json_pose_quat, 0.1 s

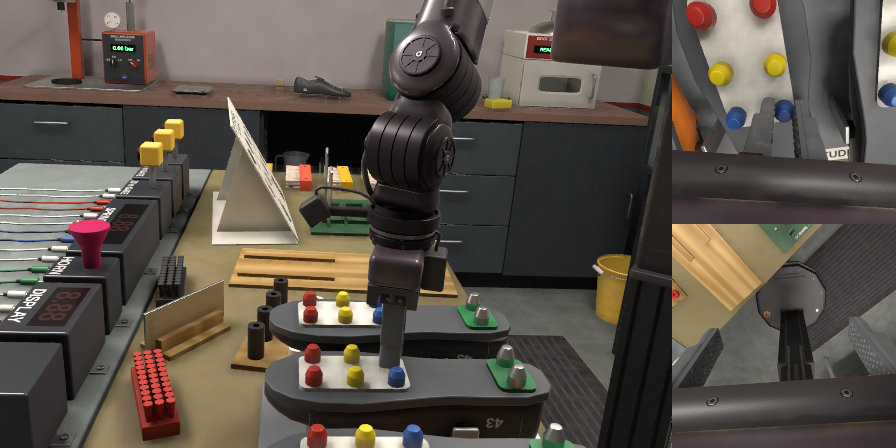R 376 24 589, 0 0 -100, 0 -100 0, 110. L 53 735 151, 0 0 -100, 41 -91 0, 15. Base. Camera -238 1269 487, 54 -78 -32, -81 -58 5
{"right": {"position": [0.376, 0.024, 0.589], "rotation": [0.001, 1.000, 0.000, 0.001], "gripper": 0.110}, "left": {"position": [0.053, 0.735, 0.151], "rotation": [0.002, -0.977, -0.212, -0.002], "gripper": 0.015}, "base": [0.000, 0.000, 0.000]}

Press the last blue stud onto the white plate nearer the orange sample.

{"right": {"rotation": [0.001, 1.000, 0.000, 0.000]}, "left": {"position": [0.053, 0.735, 0.152], "rotation": [0.001, -0.977, -0.212, -0.002], "gripper": 0.027}}
